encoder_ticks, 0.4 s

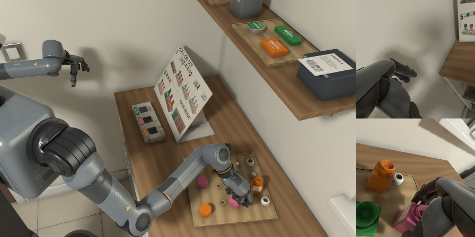R joints 0 29 10 87 -9 -90 86, 429 -597 56, 0 0 -100, -12 -99 0, 54, tips 17 12 124, 27 82 125, 6 82 124, -13 40 67. L joints 26 65 -36 129 32 -85 73, 544 236 237, 1 0 -100, -97 -26 -1, 96, tips 17 13 122, 29 -106 123, 6 -107 125, -18 -107 121. Torso joints 762. Camera -224 -674 1059, 64 33 -70, 48 -88 2
2053,2376,2164,3033,1948,1028,3027,54,17,12,124,27,82,125,6,82,124,-13,40,67,2346,2788,1638,3513,2417,1085,2874,96,17,13,122,29,-106,123,6,-107,125,-18,-107,121,762

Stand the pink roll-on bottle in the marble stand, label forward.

2053,2376,2164,3034,1948,1028,3027,42,17,18,124,27,74,125,6,75,124,-13,40,66,2346,2788,1637,3513,2417,1085,2874,96,17,13,122,29,-106,123,6,-107,125,-18,-107,121,762
